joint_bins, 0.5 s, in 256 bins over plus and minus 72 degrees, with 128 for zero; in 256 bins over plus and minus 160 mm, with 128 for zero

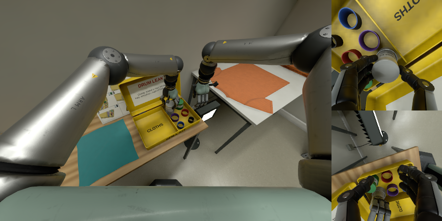R joints 110 25 -125 82 -65 21 -48, 615 -198 135, 0 1 -100, -97 -25 0, 58, tips 0 -39 145, 23 37 147, 0 37 147, -23 36 146. L joints 100 -9 -126 55 -63 28 52, 625 -26 84, 0 0 -100, 26 97 0, 53, tips 0 34 145, 23 -28 146, 0 -36 147, -23 -30 146. Torso joints 781. Base. Head 0 52. Camera 132 -1 650, 61 0 -79, 0 -100 0

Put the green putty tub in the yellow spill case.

128 128 128 128 128 128 128 117 128 128 128 128 128 128 128 128 128 128 128 128 126 127 127 126 129 127 128 76 128 128 128 128 128 128 128 128 128 128 128 128 128 128 128 128 128 128
